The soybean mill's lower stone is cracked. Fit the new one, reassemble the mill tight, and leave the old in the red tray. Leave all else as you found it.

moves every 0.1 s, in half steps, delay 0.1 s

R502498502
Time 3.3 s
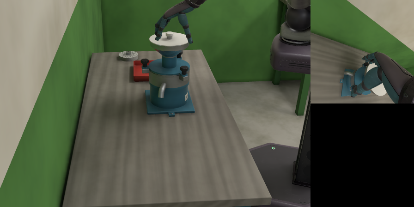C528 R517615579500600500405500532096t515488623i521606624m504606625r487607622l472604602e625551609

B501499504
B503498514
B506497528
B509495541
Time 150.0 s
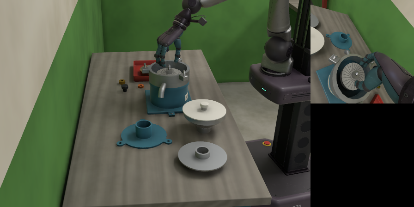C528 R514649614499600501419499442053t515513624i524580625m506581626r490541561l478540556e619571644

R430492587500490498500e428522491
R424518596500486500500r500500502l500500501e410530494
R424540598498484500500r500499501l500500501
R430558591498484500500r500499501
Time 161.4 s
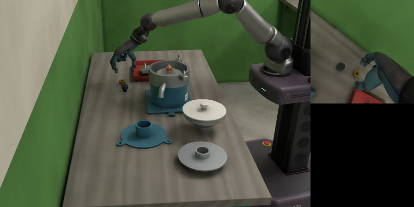C528 R465679657501600500400501495056t515511624i524582625m506582626r490540566l478539560e574597638

R489540513
hold
hold
R502500502500500500500
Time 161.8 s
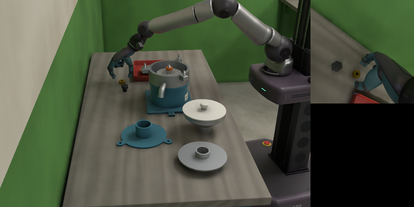C528 R463686659500600500400500497056t515511624i524582625m506582626r490540566l478539560e570602640

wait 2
R502512500t500505500i499495500m500495500e494510492
R502526500
R504534498t500505500i500495500m500495500
R504532500t500504500i500495500m500494500
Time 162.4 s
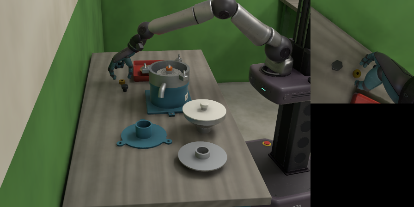C528 R463688659500600500400500497048t515515625i524578625m506578626r490540566l478539560e569603639

R502520500t500504500i500495500m500495500
Rt500504500i500495500m500494500
Rt500504500i500495500m500494500
Rt500504500i500495500m500494500
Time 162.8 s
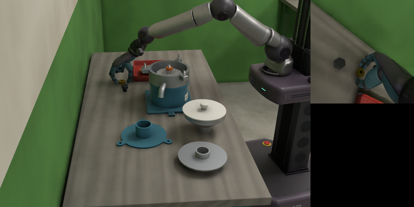C528 R463692659500600500400500497037t515520625i524572625m506572626r490540566l478539560e568605639

Rt500505500i500495500m500494500
Rt500505500i500495500m500494500
Rt500505500i500495500m500494500
Rt500500499i500495500m500499499
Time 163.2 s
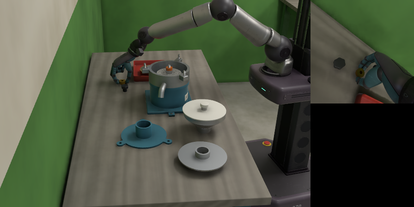C528 R463692659500600500400500497026t515524625i524566625m506564626r490540566l478539560e568605639

Rt500506498i500498499m500497498
Rt501515496i499496498m499494497r500500498l501500498
Rt502523494i499493497m499490496r500500497
Rt502523494i498490497m499489496r500500497l501500497
